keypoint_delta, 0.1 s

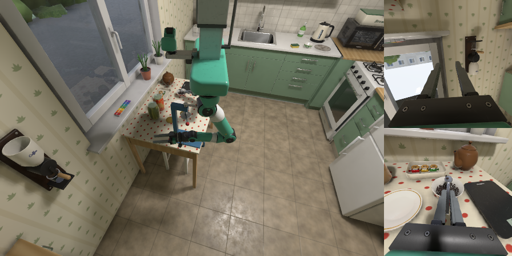R -64 1097 1493, -77 36 53, 56 0 83, 8. L -242 888 696, -99 10 -1, 1 0 -100, 38. Base. Camera 1174, 0 75 67, 100 0 0

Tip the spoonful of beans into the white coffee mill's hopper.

R499493500508511503499511490
